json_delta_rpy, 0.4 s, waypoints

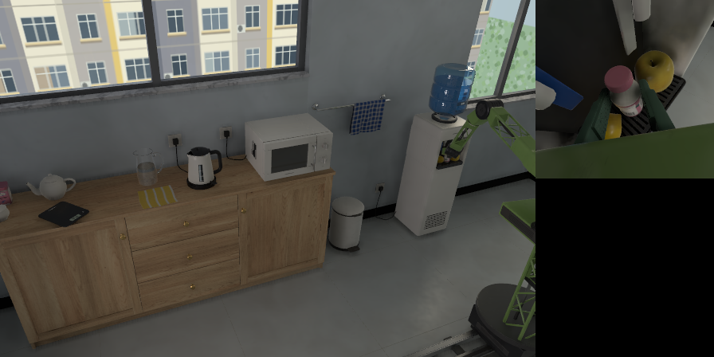R 1134 -95 94, 75 -43 -50, -50 -87 0, 45. Base. Camera -1428 1864 1568, 84 -18 -51, -20 -98 1

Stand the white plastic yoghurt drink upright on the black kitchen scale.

{"arm": {"position": {"x": -91.5, "y": -2.0, "z": 34.3}, "rotation": {"roll": 0.1, "pitch": -0.1, "yaw": 3.1}, "grip": 0.37}, "base": {"forward": 0.0, "left": -0.1, "turn_left": 0.0}}
